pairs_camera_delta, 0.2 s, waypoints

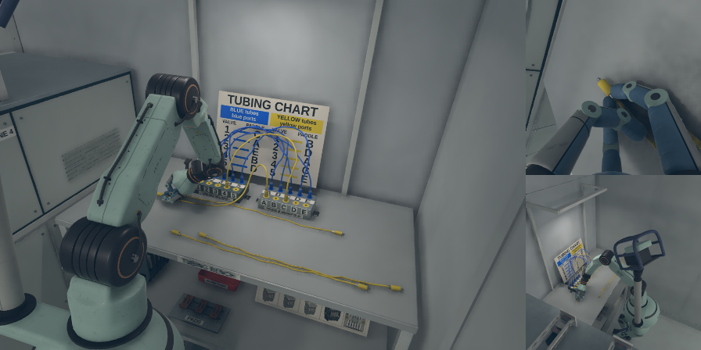R -353 71 1253, -76 44 47, 60 76 24, 15, tips 0 28 102, 9 0 143, -10 0 143. Base. Camera 712, 4 -87 -49

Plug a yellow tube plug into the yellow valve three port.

position x=+11 y=-50 z=-31 rotation rx=+4.2 ry=-1.8 rz=-6.4 grip=-15 thumb thumb_x=+0 thumb_y=+0 thumb_z=-2 index index_x=-14 index_y=-2 index_z=-9 middle middle_x=+14 middle_y=-1 middle_z=-8 | base forward=+0 left=-1 turn_left=+0.0
